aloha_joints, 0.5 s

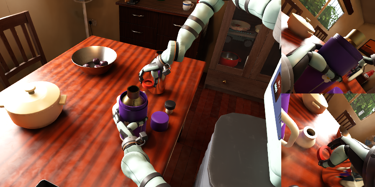R joints 84 70 -120 112 35 -48 120, 462 -306 135, -1 0 -100, 100 -8 -1, 48, tips 13 10 105, 18 71 106, 3 70 105. L joints 19 3 -35 66 146 -27 -31, 447 -104 128, -3 -100 3, -100 3 0, 81, tips 14 13 102, 19 -97 98, 4 -98 100. Torso joints 328. Base. Camera 227 407 674, 28 -73 -63, -92 -38 4
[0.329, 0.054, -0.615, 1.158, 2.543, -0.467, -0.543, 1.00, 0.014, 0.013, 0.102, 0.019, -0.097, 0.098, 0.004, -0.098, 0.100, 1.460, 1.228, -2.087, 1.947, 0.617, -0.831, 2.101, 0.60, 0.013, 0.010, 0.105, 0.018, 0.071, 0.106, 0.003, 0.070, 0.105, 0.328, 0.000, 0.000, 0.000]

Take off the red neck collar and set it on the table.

[0.330, 0.055, -0.617, 1.159, 2.542, -0.465, -0.541, 1.00, 0.012, -0.021, 0.106, 0.017, -0.080, 0.103, 0.004, -0.080, 0.103, 1.186, 1.008, -2.006, 1.673, 0.473, -0.882, 2.324, 0.42, 0.013, 0.022, 0.103, 0.018, 0.064, 0.106, 0.003, 0.065, 0.104, 0.327, 0.000, 0.000, 0.000]
